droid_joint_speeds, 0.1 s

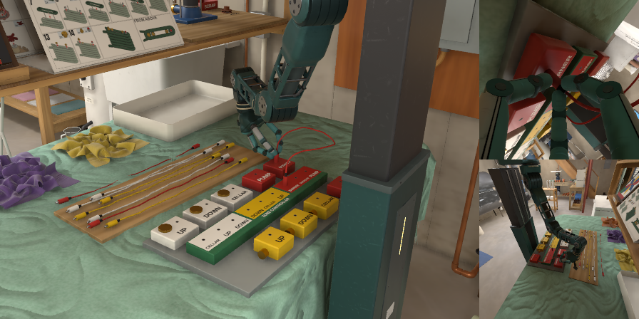R joints 34 26 71 -5 -104 147, 322 -245 873, -74 2 -67, -67 3 75, 12, tips 0 -18 151, 10 6 151, -11 6 151. Torso joints 740. Base. Camera -490 1075 1549, 53 -74 -42, -81 -59 2

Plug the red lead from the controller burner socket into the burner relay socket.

[-0.11, 0.26, -0.11, 0.01, -0.16, 0.10, 0.85, 0.000, 0.000, 0.000, 0.010, 0.000, 0.002, -0.019, -0.001, 0.001, 0.000, 0.000, 0.000, 0.00]
